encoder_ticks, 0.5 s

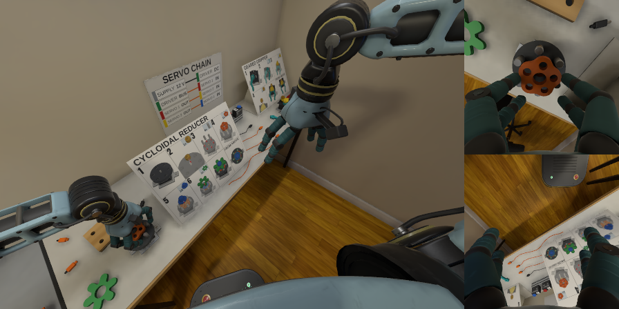R joints -5 134 27 127 -44 77 135, 344 -224 350, 0 0 -100, 0 100 0, 112, tips 19 -66 131, 19 66 131, -19 66 131, -19 -66 131. L joints 77 67 -97 131 -107 80 42, 345 215 101, 0 0 -100, 91 -41 0, 53, tips 19 34 131, 19 -35 131, -19 -31 131, -19 32 131. Torso joints 732. Base. Camera 128 -20 629, 63 -17 -76, -26 -96 0
1987,3578,2359,3490,1552,2925,3579,112,19,-66,131,19,66,131,-19,66,131,-19,-66,131,2920,2806,947,3542,832,2954,2530,53,19,34,131,19,-35,131,-19,-31,131,-19,32,131,732,0,0,2048

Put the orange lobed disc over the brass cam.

1988,3578,2359,3490,1552,2925,3579,112,19,-66,131,19,66,131,-19,66,131,-19,-66,131,2910,2799,941,3534,820,2945,2538,38,19,31,131,19,-32,131,-19,-31,131,-19,32,131,732,0,0,2048
